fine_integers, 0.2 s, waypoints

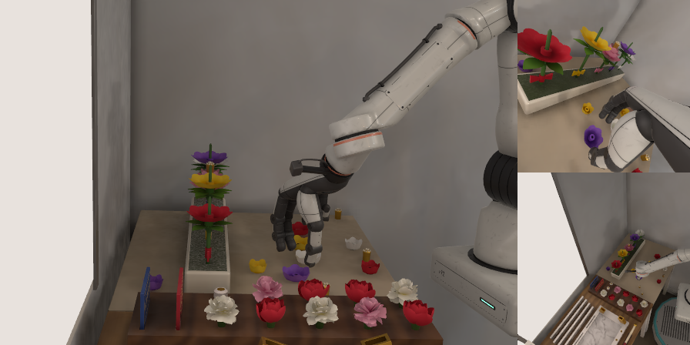R 513 -76 67, 0 -1 -100, 17 -99 1, 69, tips 21 21 176, 34 112 178, 9 112 178, -14 57 94, -31 56 85. Base. Camera 1029 1158 553, -32 -92 -24, -95 31 5
51317,-7574,6673,31243,2676,-7,6904,2144,2138,17624,3374,11173,17801,891,11171,17770,-1406,5705,9417,-3068,5554,8501,0,0,0

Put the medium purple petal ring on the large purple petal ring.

51312,-7539,5616,31262,2714,-3,6942,2151,2094,17624,3372,11212,17802,895,11157,17770,-1412,5706,9428,-3043,5559,8516,-15,-4,0
